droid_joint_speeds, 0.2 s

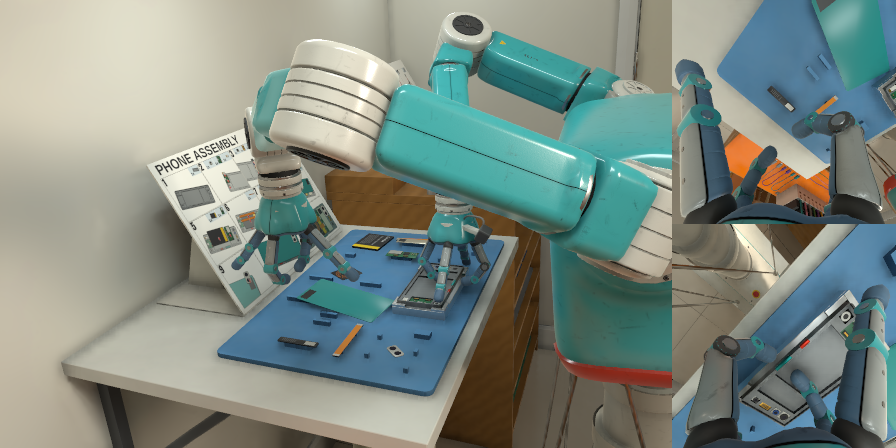R joints 119 32 -103 123 101 -50 108, 302 -17 29, 0 11 -99, 100 -2 0, 25, tips 0 -19 111, 93 0 111, 0 19 111, -95 0 109. L joints 116 58 -104 98 -63 75 -37, 481 207 126, -1 0 -100, -2 -100 0, 26, tips 0 20 111, 94 0 110, 0 -20 111, -96 0 109. Torso joints 339. Base. Camera 83 892 480, 40 -85 -33, -91 -39 -9

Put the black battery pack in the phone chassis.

[0.02, 0.02, 0.02, 0.00, 0.03, -0.02, -0.02, 0.80, 0.000, 0.000, 0.000, -0.007, 0.000, 0.007, 0.000, 0.000, 0.000, -0.006, 0.000, -0.006, 0.00, 0.00, 0.00, 0.00, 0.00, 0.00, 0.00, 0.79, 0.000, 0.000, 0.000, 0.000, 0.000, 0.000, 0.000, 0.000, 0.000, 0.000, 0.000, 0.000, 0.000, 0.000, 0.000, 0.00]
